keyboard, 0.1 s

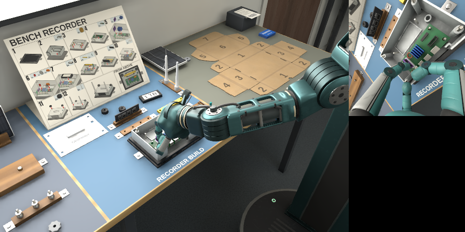R -34 629 641, -39 86 34, 63 52 -58, 10, tips 0 0 152, 17 10 113, -17 10 112. Base. Camera 1486, 0 65 76, 100 -1 0

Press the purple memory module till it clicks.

> f1
